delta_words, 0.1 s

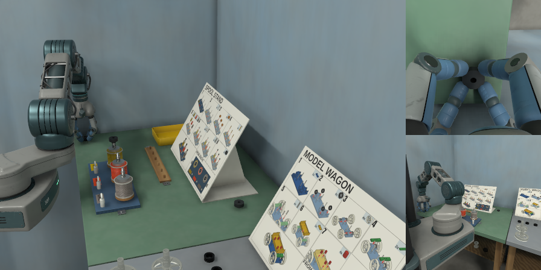R -491 723 1710, 0 100 0, -88 0 48, 27, tips 0 -23 156, 23 0 157, 0 23 157, -23 0 157. Base. Camera 1544, 0 39 92, 100 0 0

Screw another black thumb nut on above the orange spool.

R right 2 up 13 near 3 close 15t500510495i482500491m500483492r518500491
